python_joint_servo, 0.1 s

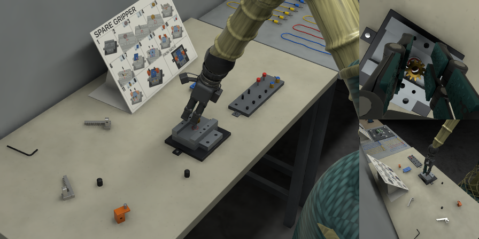R joints 143 3 -10 113 47 -18 -71, 748 -303 93, 32 11 -94, 32 -95 -1, 26. Torso joints 612. Base. Camera -110 747 1164, 51 -59 -63, -75 -66 0
arm.servo_j([2.503, 0.051, -0.181, 1.972, 0.813, -0.322, -1.244])
arm.gripper.move(0.026)
torso.move(0.612)
base.move(0.000, 0.000, 0.000)

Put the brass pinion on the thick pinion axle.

arm.servo_j([2.496, 0.062, -0.173, 1.973, 0.813, -0.307, -1.249])
arm.gripper.move(0.001)
